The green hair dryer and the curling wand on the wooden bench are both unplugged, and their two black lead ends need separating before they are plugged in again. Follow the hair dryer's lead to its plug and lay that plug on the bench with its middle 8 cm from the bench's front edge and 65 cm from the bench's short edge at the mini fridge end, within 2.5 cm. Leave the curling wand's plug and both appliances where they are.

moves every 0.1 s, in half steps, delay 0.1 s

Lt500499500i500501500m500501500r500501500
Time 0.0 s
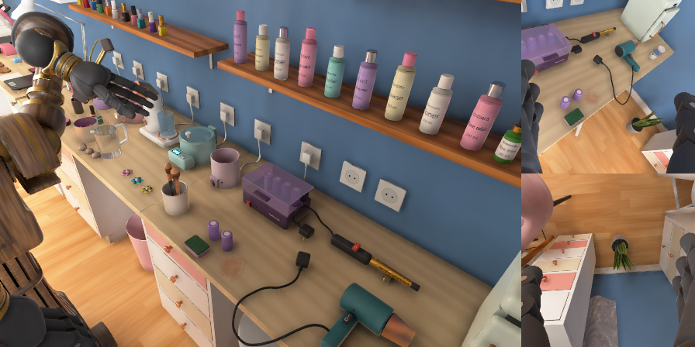C537 R435622293500600500568500573126t500425645i523574647m500574647r477574647e358591320 L437590422586550488505469405126t500576645i523426647m500426647r477426647e354577506

L509498494502502502500t500491500i500509500m500509500r500509500
L526498482504504503500t500488500i500512500m500512500r500512500
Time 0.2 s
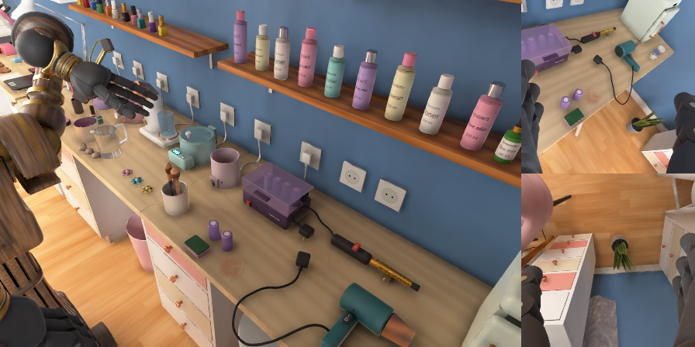C537 R435622293500600500568500573126t500425645i523574647m500574647r477574647e358591320 L437590422586550488505469405126t500575645i523427647m500427647r477427647e354577506

L544500470507508505500t500489500i500511500m500511500r500511500
L559502458511512508500t500491500i500511500m500511500r500511500
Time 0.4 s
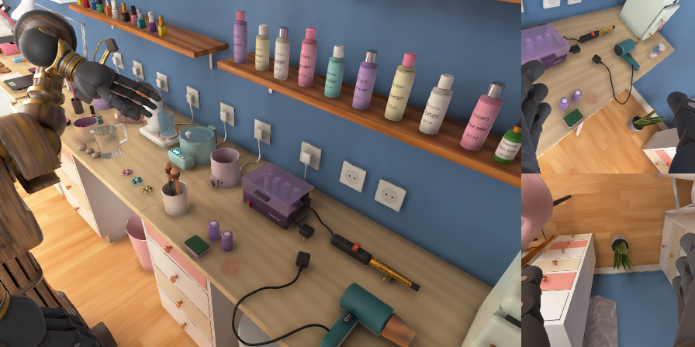C537 R435622293500600500568500573126t500425645i523574647m500574647r477574647e358592320 L441590419585552487503471404113t500567645i523436647m500436647r477436647e356575505

L570508454510512510500t500493500i500511500m500511500r500511500
L578516452512512510500t500494500i500511500m500511500r500511500
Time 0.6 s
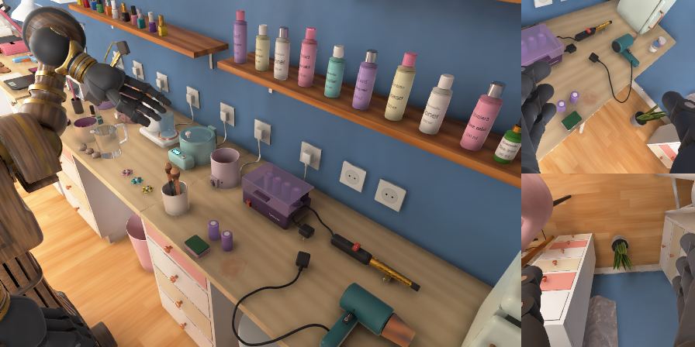C537 R435622293500600500568500573126t500425645i523574647m500574647r477574647e358592320 L448591414582555485500475403103t500562646i523441647m500441647r477441647e362570501

L582524453513512509500t500494500i500511500m500511500r500511500
L584532455513512509500t500493500i500511500m500511500r500511500
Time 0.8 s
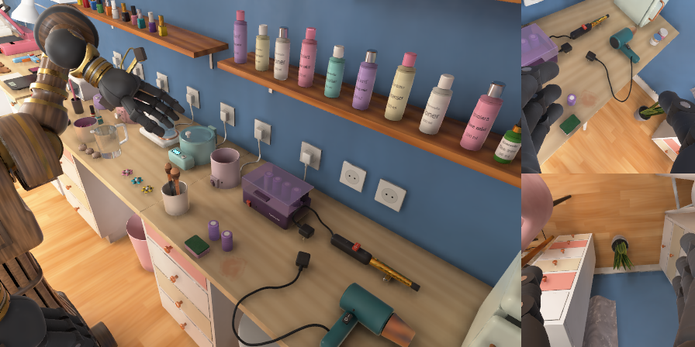C537 R435622293500600500568500573126t500425645i523574647m500574647r477574647e358592320 L457593409579560485496480402093t500559646i523448647m500448647r477448647e369565496

L583540459511510508500t500492499i500509500m500509500r500509500
L582546463511510508500t500491499i500505500m500505500r500505500
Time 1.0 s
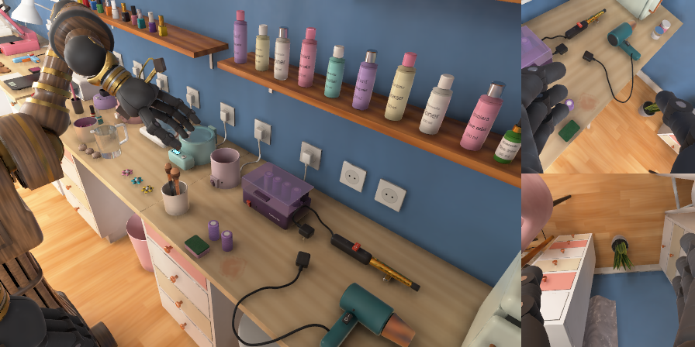C537 R435622293500600500568500573126t500425645i523574647m500574647r477574647e358592320 L466597404576563484493484402083t500556646i523454647m500454647r477454647e378561490

L579552468511510508500t500490500i500503500m500503500r500503500
L577556472511508506500t500494500i500500499m500500499r500500499
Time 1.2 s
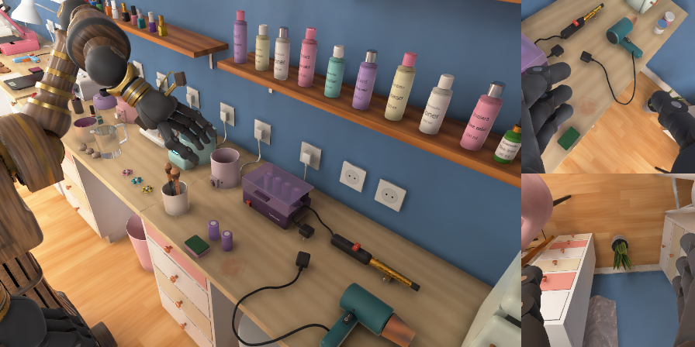C537 R435622293500600500568500573126t500425645i523574647m500574647r477574647e358592320 L473601401574566484491487401077t500552645i523457647m500457647r477457647e386559484

L574560477511506506500t500492500i500507499m500507499r500507499
L571566481511506506500t500498500i500501500m500501500r500501500
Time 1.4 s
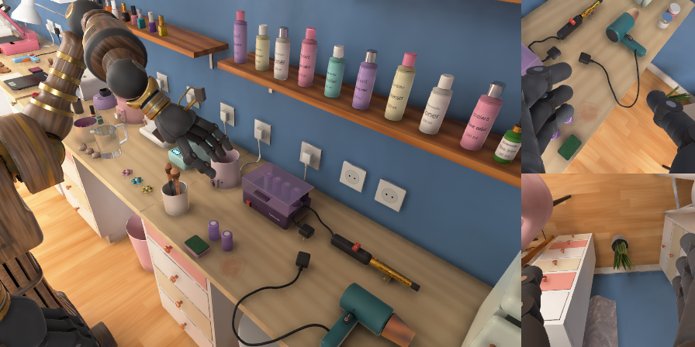C537 R435622293500600500568500573126t500425645i523574647m500574647r477574647e358592320 L483609397571569485487492401071t500547645i523458646m500458646r477458646e394558479

L568570484513508507500t500497499
L565574490513508507500t500498500
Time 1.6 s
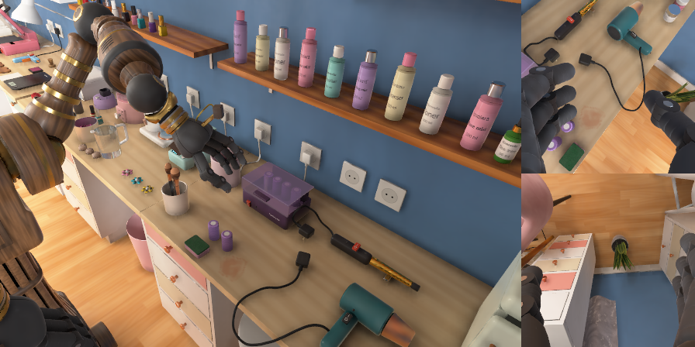C537 R435622293500600500568500573126t500425645i523574647m500574647r477574647e358592320 L491617395568572487485496401066t500545645i523461646m500461646r477461646e401559473

L562576495511506506500
L559578499511506504500
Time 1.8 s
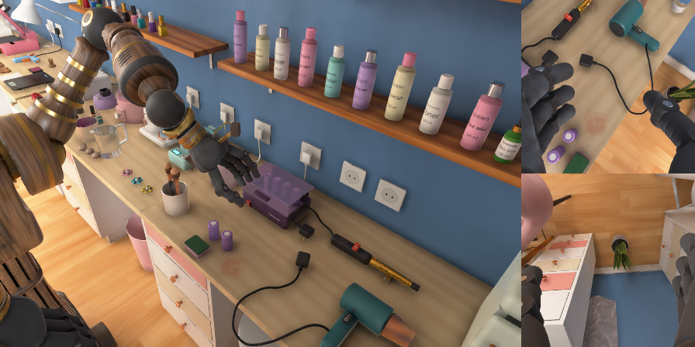C537 R435622293500600500568500573126t500425645i523574647m500574647r477574647e358592320 L498626394566575489482501402066t500544645i523460647m500460647r477460647e408560468

L557580503511506504500
L554584506511506504500
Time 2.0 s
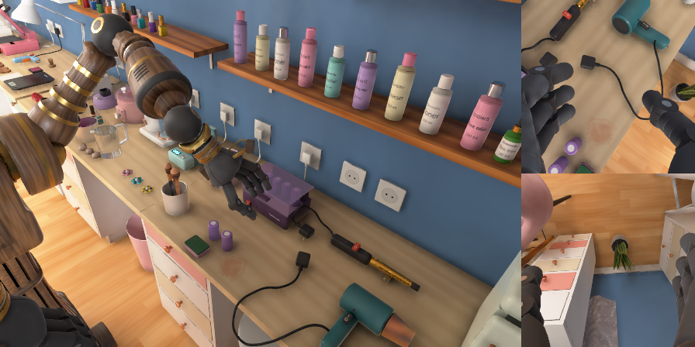C537 R435622293500600500568500573126t500425645i523574647m500574647r477574647e358592320 L503632394564576490480504402066t500543645i523459647m500459647r477459647e414563464

L551586512513504505500
L546586515513504505500
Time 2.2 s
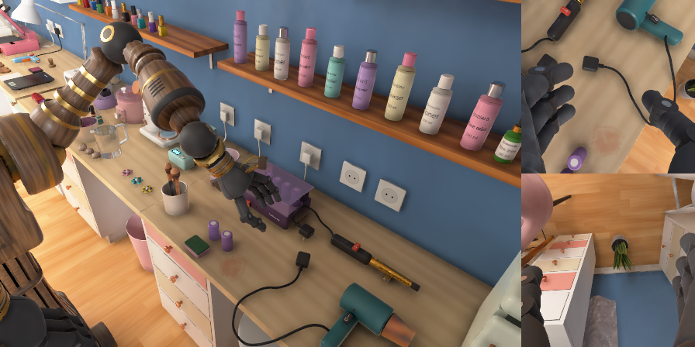C537 R435622293500600500568500573126t500425645i523574647m500574647r477574647e358592320 L511644395562578493477509403065t500543645i523459647m500459647r477459647e420566460

L541586518513506505500
L538586524513506505500
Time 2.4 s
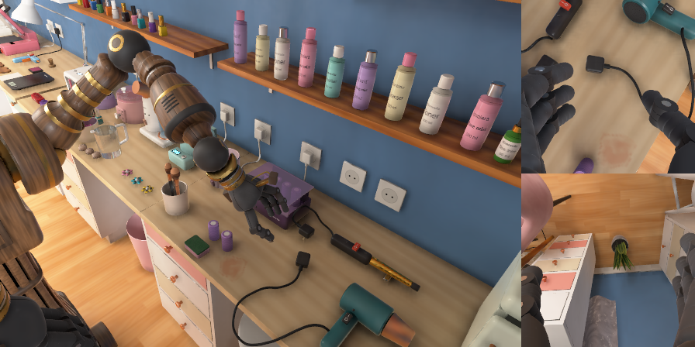C537 R435622293500600500568500573126t500425645i523574647m500574647r477574647e358592320 L516654397560580496476513404065t500543645i523459647m500459647r477459647e425570456

L534580525511506504500
L528570524510504502500
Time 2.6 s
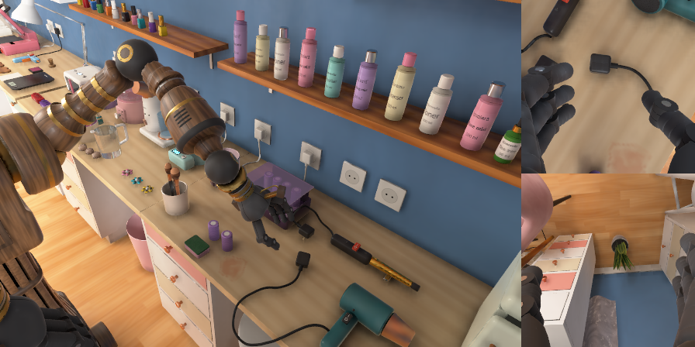C537 R435622293500600500568500573126t500425645i523574647m500574647r477574647e358592320 L520664400559581498473518405065t500543645i523459647m500459647r477459647e430574453

L519554520510504502500
L511538516
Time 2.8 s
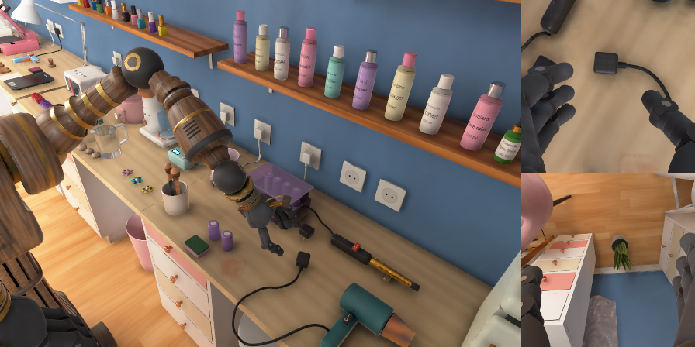C537 R435622293500600500568500573126t500425645i523574647m500574647r477574647e358592320 L523671403558582500471521407065t500543645i523459647m500459647r477459647e433578451

L506522509504502501500
R498498502
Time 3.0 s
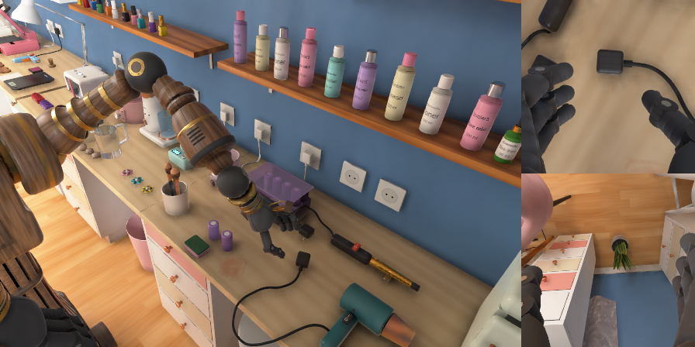C537 R435622293500600500568500573126t500425645i523574647m500574647r477574647e358592320 L524675404557582501470523407065t500543645i523459647m500459647r477459647e435580450

hold
hold
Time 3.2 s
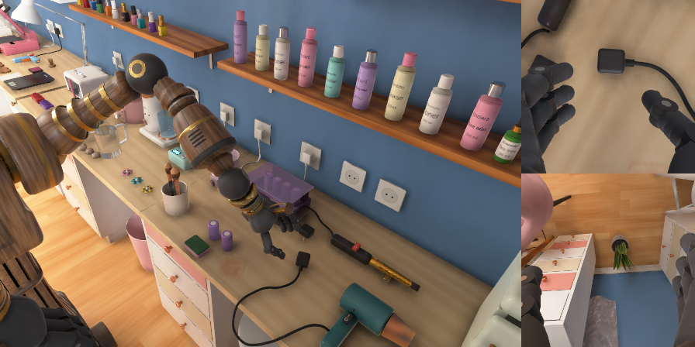C537 R435622293500600500568500573126t500425645i523574647m500574647r477574647e358591320 L524675404557582502470523408065t500543645i523459647m500459647r477459647e435581449

hold
hold
L508516501
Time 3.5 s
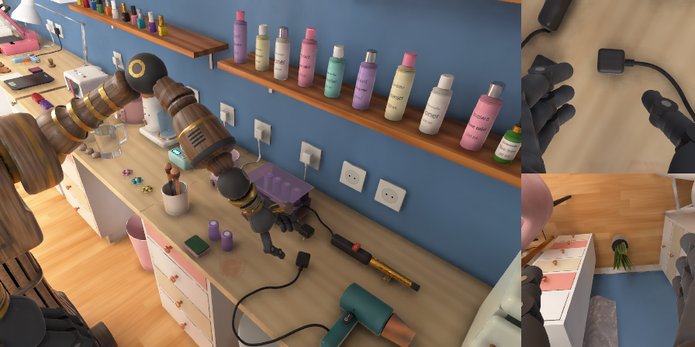C537 R435622293500600500568500573126t500425645i523574647m500574647r477574647e358591320 L524675404557582502470523408065t500543645i523459647m500459647r477459647e435581449

L518534501
L530554502500498500500
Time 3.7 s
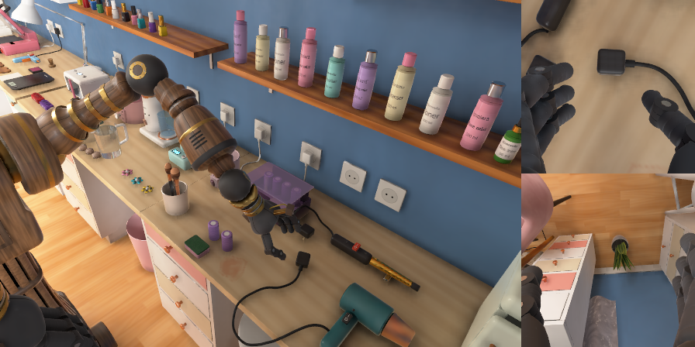C537 R435622293500600500568500573126t500425645i523574647m500574647r477574647e358591320 L525678405557582502470523408065t500543645i523459647m500459647r477459647e436582449

L538566501
L535558500
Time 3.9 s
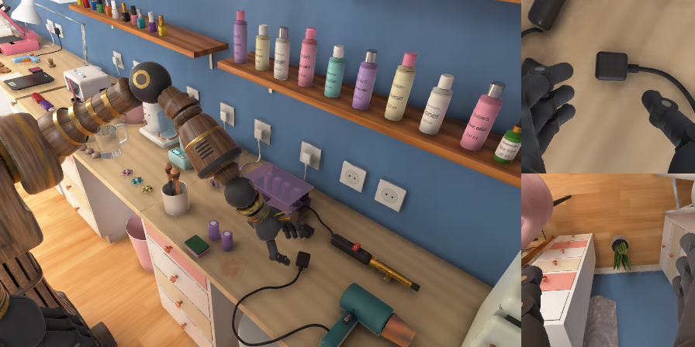C537 R435622293500600500568500573126t500425645i523574647m500574647r477574647e358591320 L529684405557582503470523407065t500543645i523459647m500459647r477459647e438585445

L526540503
L516524501
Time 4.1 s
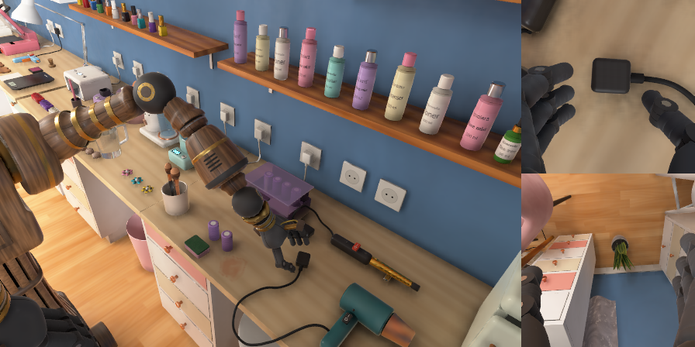C537 R435622293500600500568500573126t500425645i523574647m500574647r477574647e358591320 L533691405557582503470523407065t500543645i523459647m500459647r477459647e441589440

L510514500
L506506501
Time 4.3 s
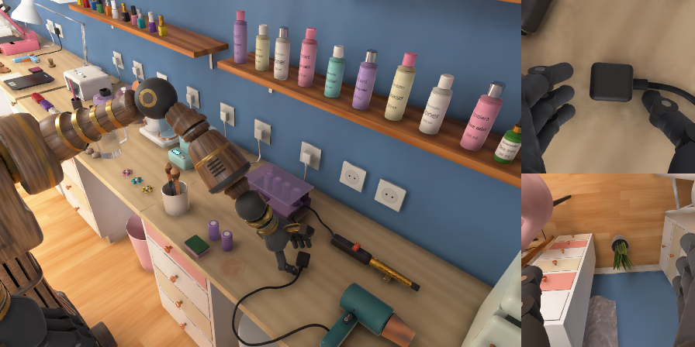C537 R435622293500600500568500573126t500425645i523574647m500574647r477574647e358591320 L534693405557582502470523407065t500543645i523459647m500459647r477459647e443591437

hold
hold
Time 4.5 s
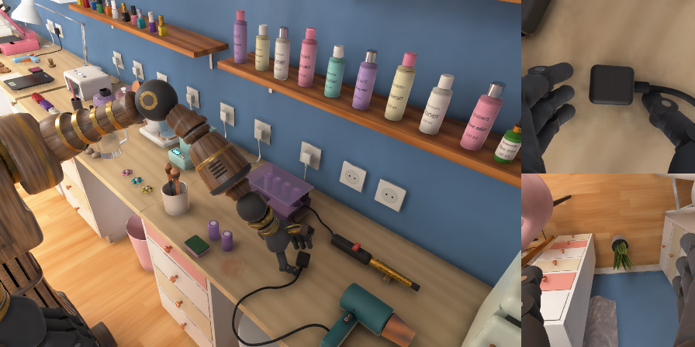C537 R435622293500600500568500573126t500425645i523574647m500574647r477574647e358591320 L535693405557582503471523407065t500543645i523459647m500459647r477459647e443592437

hold
hold
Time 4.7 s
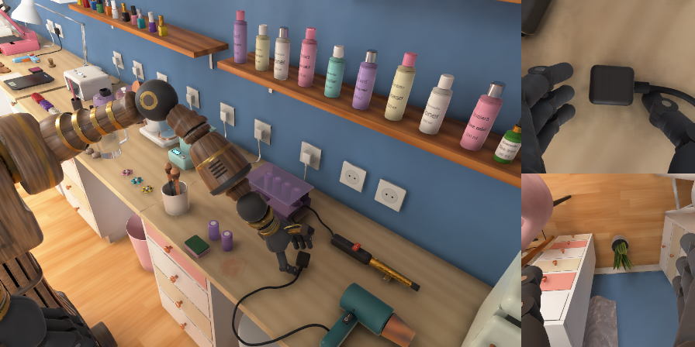C537 R435622293500600500568500573126t500425645i523574647m500574647r477574647e358591320 L535693405557582502470523407065t500543645i523459647m500459647r477459647e443592437

hold
hold
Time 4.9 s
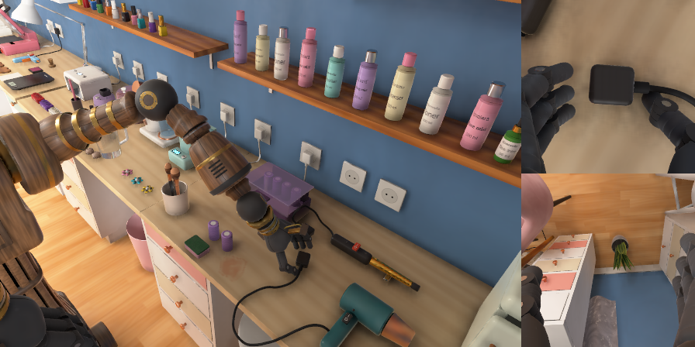C537 R435622293500600500568500573126t500425645i523574647m500574647r477574647e358591320 L535693405557582502470523407065t500543645i523459647m500459647r477459647e443592437

L498498502
hold
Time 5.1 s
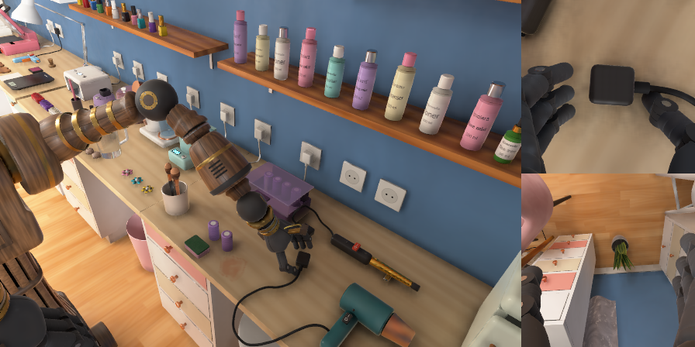C537 R435622293500600500568500573126t500425645i523574647m500574647r477574647e358591320 L535693405557582502470523407065t500543645i523459647m500459647r477459647e443592437

hold
R498498502 L498498500498500500500
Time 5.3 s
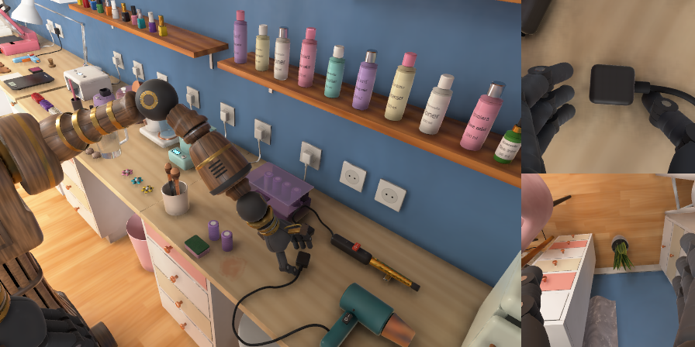C537 R435622293500600500568500573126t500425645i523574647m500574647r477574647e358591320 L535693405557582503471523407065t500543645i523459647m500459647r477459647e443592437

Lt500496500i500504500m500504500r500504500
L500500498t500488500i500512500m500512500r500512500
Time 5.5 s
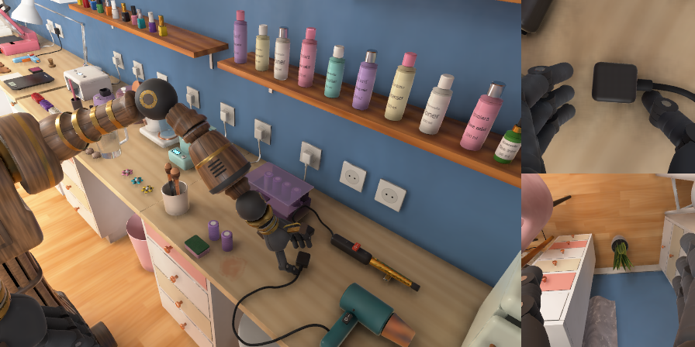C537 R435621294500600500568500573126t500425645i523574647m500574647r477574647e358591320 L534693406557582502471523407065t500543645i523459647m500459647r477459647e443592438

L501500496
Lt500488500i500512500m500512500r500512500
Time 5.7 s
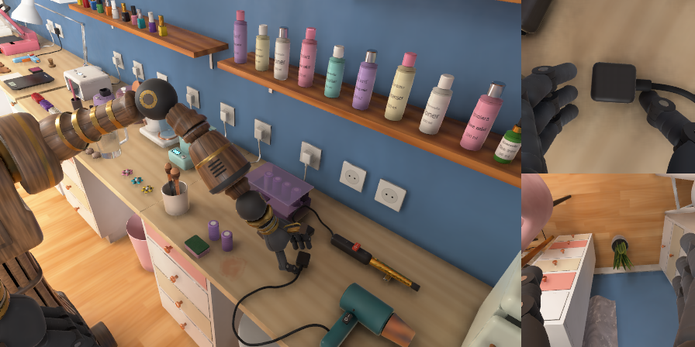C537 R435622293500600500568500573126t500425645i523574647m500574647r477574647e358591320 L535693405557582502470523407054t500538645i523465647m500465647r477465647e443592438

L500498500t500495500i500503500m500503500r500503500
L500498502t500489498i500506499m500506499r500506499
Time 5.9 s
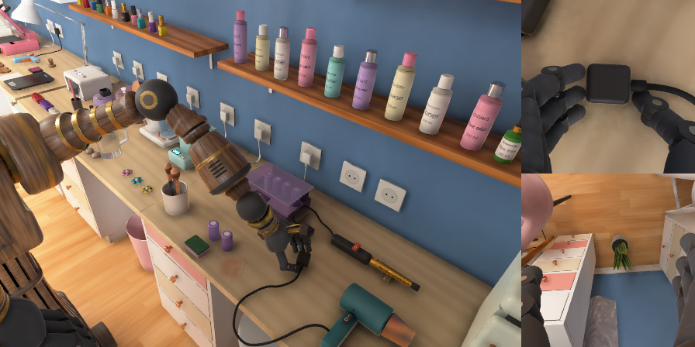C537 R435622293500600500568500573126t500425645i523574647m500574647r477574647e358592320 L535693405557582502470523407045t500533645i523470647m500470647r477470647e443592437

Lt500475491i500513496m500513496r500513496
L499498504t500471489i500516496m500516496r500516496
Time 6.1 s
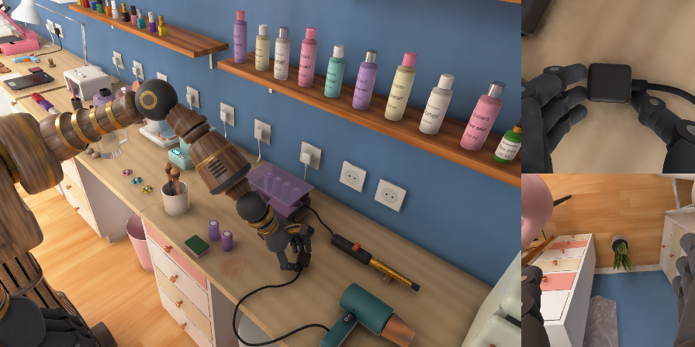C537 R435622293500600500568500573126t500425645i523574647m500574647r477574647e358591320 L535693405557582502470523407037t500528645i523472647m500473646r477473646e443592437

L498496502t500480493i500513497m500513497r500510498
R500498502 L493486493500504500500t500481493i500515496m500515496
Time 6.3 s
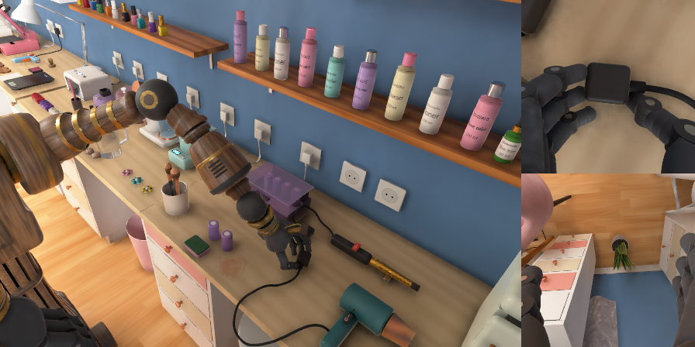C537 R435622293500600500568500573126t500425645i523574647m500574647r477574647e358591320 L535693405557582502470523407034t500525644i523473647m500473646r477484644e443592437

L486476479500508500500t500483494i500515496m500515496
L478470465500516500500t500485494i500514496m500514496r500498500
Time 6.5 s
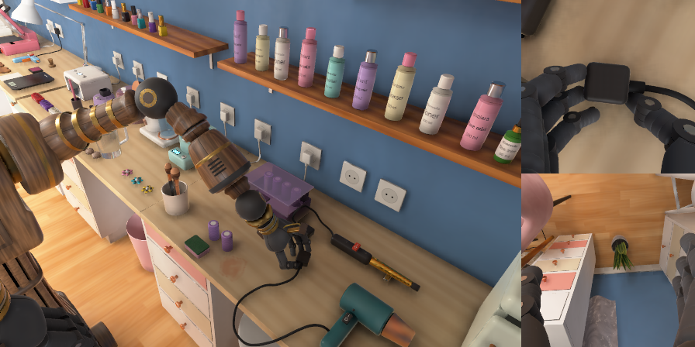C537 R435622293500600500568500573126t500425645i523574647m500574647r477574647e358591320 L534692404557582501469523408034t500525644i523472647m500472647r477486644e443591438

L472470454498522500500t500485495
L469476449498526500500t500484494r500499500
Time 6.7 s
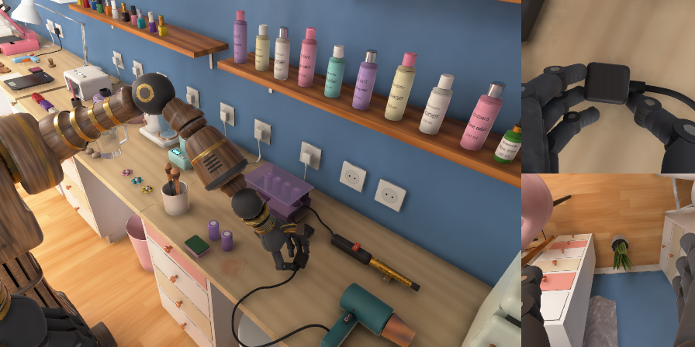C537 R435622293500600500568500573126t500425645i523574647m500574647r477574647e358592320 L531688399557582497462523410034t500525644i523473647m500473647r477485644e441589438

L466486445498528500500t500482494i500515496m500515496r500501500
L466496443498528500500
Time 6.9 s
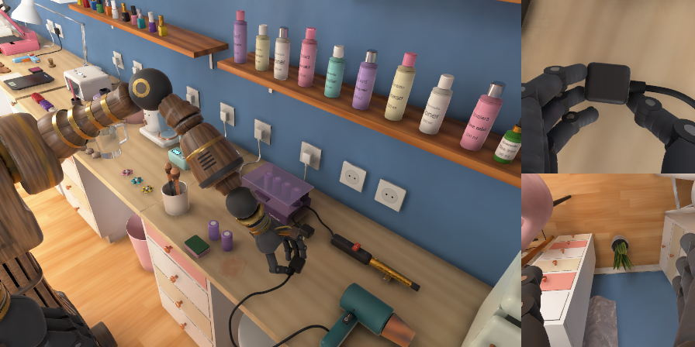C537 R435622293500600500568500573126t500425645i523574647m500574647r477574647e358592320 L528686393557582490453522414034t500525644i523473646m500473646r477484644e440586438

L468504445498528500500
L470514454498526500500
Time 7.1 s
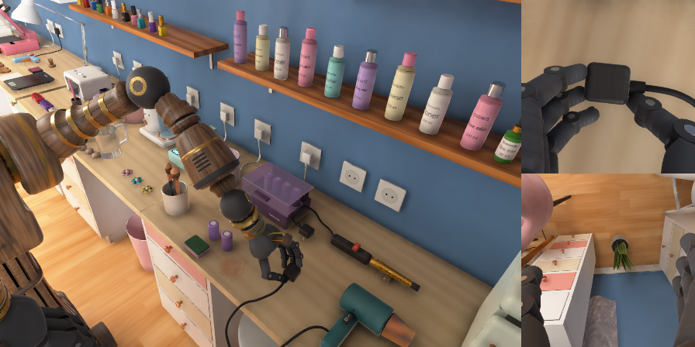C537 R435622293500600500568500573126t500425645i523574647m500574647r477574647e358592320 L525686388556582486447522418034t500525644i523473646m500473646r477485644e439584437

L475522461498522502500
L483524472498516502500t500483494i500514496m500514496r500499500
